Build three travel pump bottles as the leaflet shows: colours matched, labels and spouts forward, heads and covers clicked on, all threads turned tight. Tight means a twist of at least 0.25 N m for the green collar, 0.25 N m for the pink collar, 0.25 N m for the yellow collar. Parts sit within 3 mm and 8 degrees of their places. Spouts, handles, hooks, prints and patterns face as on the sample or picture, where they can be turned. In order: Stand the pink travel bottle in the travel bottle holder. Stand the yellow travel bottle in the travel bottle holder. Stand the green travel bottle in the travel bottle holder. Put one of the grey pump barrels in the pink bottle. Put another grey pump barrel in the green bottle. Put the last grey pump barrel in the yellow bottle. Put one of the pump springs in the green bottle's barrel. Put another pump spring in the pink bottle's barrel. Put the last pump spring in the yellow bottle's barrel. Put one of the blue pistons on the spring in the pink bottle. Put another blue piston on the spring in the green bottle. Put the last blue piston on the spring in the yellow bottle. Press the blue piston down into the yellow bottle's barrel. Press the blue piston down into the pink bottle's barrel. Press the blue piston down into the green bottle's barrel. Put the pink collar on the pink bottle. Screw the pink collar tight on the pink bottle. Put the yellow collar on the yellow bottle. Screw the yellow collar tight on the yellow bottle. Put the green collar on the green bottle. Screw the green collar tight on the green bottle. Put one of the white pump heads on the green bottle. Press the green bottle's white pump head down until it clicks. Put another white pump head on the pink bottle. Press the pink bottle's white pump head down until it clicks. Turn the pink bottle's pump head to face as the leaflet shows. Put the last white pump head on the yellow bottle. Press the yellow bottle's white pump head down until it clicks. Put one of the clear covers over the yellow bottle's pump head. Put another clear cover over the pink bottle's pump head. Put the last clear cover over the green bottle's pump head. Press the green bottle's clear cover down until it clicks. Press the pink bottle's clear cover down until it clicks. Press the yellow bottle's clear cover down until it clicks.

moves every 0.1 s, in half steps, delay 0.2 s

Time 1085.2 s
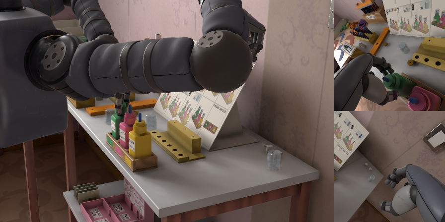C520 R541566523500600500578500562037t515521625i524573625m506573625r490540566l479539560e521543430 L467616584500600500489500401038t515480625i524427625m506427625r490460566l478461560e428538622

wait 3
L500502498500502498500
L500502498501502498500
hold
hold
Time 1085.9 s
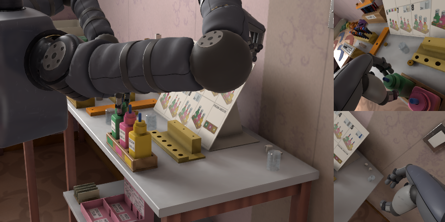C520 R540566523500600500578500562037t515521625i524573625m506573625r490540566l479539560e521543430 L467616584500600499488500401038t515480625i524427625m506427625r490460566l478461560e427538623

hold
hold
L498500500500498500500
L498498500
L500498500500498502500
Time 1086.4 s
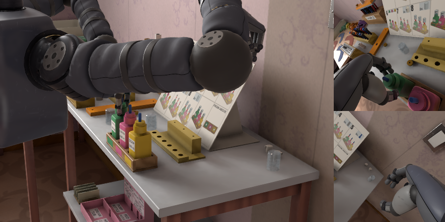C520 R540566523500600500578500562037t515521625i524573625m506573625r490540566l479539560e521543430 L467616584501600500488500401038t515480625i524427625m506427625r490460566l478461560e428538622

hold
hold
hold
hold
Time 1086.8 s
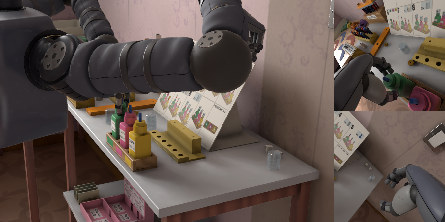C520 R540566523500600500578500562037t515521625i524573625m506573625r490540566l479539560e521543430 L467616584500600501489501401038t515480625i524427625m506427625r490460566l478461560e428538622

hold
L500502500498502499500
hold
hold
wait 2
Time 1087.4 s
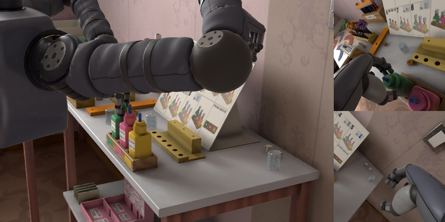C520 R540566523500600500578500562037t515521625i524573625m506573625r490540566l479539560e521543430 L467616584500600499488499401038t515480625i524427625m506427625r490460566l478461560e427538623

hold
hold
hold
L498498500
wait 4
L500500500502500501500
L502500500e506492492
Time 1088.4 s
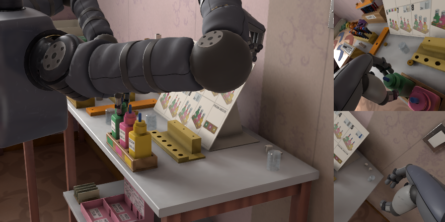C520 R540566523500600500578500562037t515521625i524573625m506573625r490540566l479539560e521543430 L467616584500600499488500401038t515480625i524427625m506427625r490460566l478461560e427538623

hold
L500500500500498500500
hold
hold
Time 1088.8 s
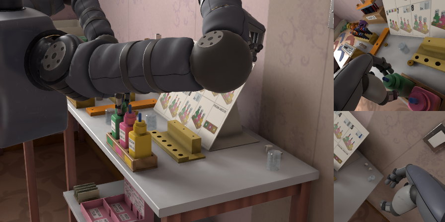C520 R541566522500600500578500562037t515521625i524573625m506573625r490540566l479539560e521543430 L467616584500600501488501401038t515480625i524427625m506427625r490460566l478461560e428537622

L500500500
hold
hold
L498500500500502498500
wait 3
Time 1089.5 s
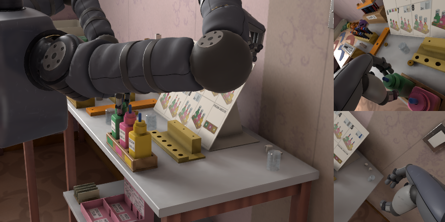C520 R541566523500600500578500562037t515521625i524573625m506573625r490540566l479539560e521543430 L467616584500600500489500401038t515480625i524427625m506427625r490460566l478461560e428537622

hold
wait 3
L502500500499500502500
hold
hold
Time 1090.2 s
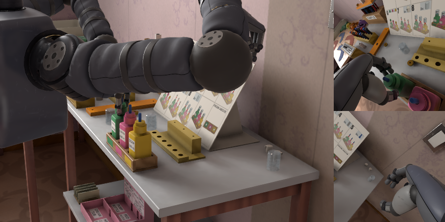C520 R540566523500600500578500562037t515521625i524573625m506573625r490540566l479539560e521543430 L467616584500600500488500401038t515480625i524427625m506427625r490460566l478461560e428537622

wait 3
L498500499
L498500499501498498500
hold
L498500500500500500500
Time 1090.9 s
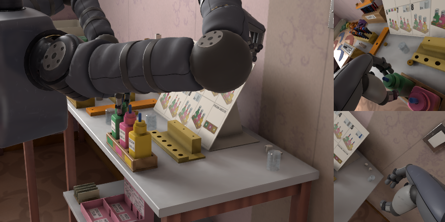C520 R540566523500600500578500562037t515521625i524573625m506573625r490540566l479539560e521543430 L467616584500600500488500401038t515480625i524427625m506427625r490460566l478461560e428537622

hold
hold
hold
hold
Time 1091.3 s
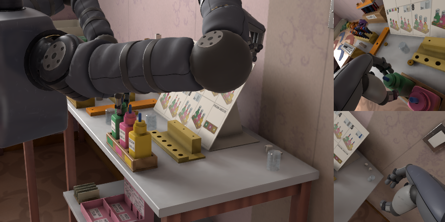C520 R540566523500600500578500562037t515521625i524573625m506573625r490540566l479539560e521543430 L467616584500600500489500401038t515480625i524427625m506427625r490460566l478461560e428537622

L500498502
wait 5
L502500500
L502500500500502500500
hold
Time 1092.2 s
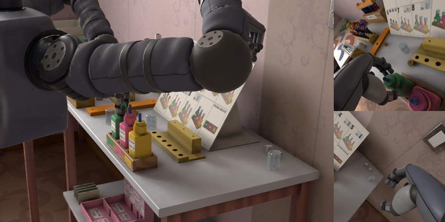C520 R540566523500600500578500562037t515521625i524573625m506573625r490540566l479539560e521543430 L467616584500600500489500401038t515480625i524427625m506427625r490460566l478461560e427537622

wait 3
L498502500
L498502500500498500500
hold
hold
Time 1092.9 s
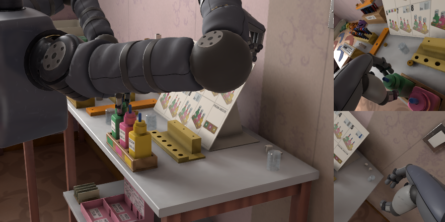C520 R540566523500600500578500562037t515521625i524573625m506573625r490540566l479539560e521543430 L467616584500600500488500401038t515480625i524427625m506427625r490460566l478461560e427537622

hold
hold
L500498498
hold
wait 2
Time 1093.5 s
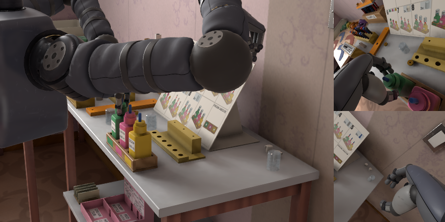C520 R540566523500600500578500562037t515521625i524573625m506573625r490540566l479539560e521543430 L467616584500600500489500401038t515480625i524427625m506427625r490460566l478461560e428537622

hold
hold
hold
L498500500500502500500
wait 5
L500500502
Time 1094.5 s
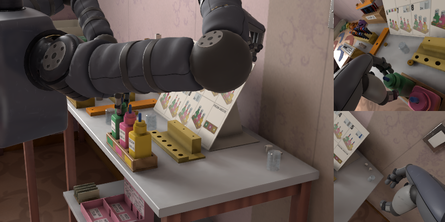C520 R540566523500600500578500562037t515521625i524573625m506573625r490540566l479539560e521543430 L467616584500600500488500401038t515480625i524427625m506427625r490460566l478461560e427537622

L502500501500498500500
hold
hold
hold
hold
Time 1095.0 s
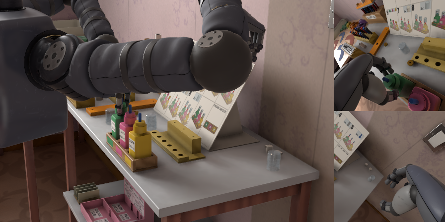C520 R540566523500600500578500562037t515521625i524573625m506573625r490540566l479539560e521543430 L467616584500600500489500401038t515480625i524427625m506427625r490460566l478461560e428537622

hold
hold
L498500499
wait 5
L500500502500502500500
hold
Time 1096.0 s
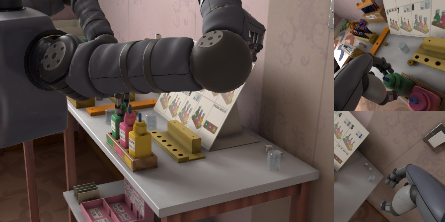C520 R540566523500600500578500562037t515521625i524573625m506573625r490540566l479539560e521543430 L467616584500600500489500401038t515480625i524427625m506427625r490460566l478461560e428538622

hold
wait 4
L500500500500498500500
hold
hold
